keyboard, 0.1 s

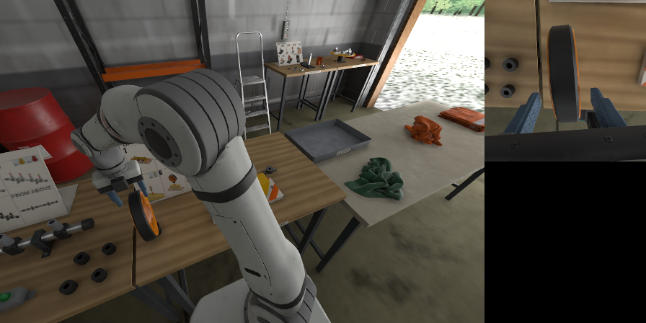R -351 470 361, 0 100 0, 86 0 50, 65. Base. Camera 1558, 0 66 75, 100 0 0

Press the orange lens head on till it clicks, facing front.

> f9
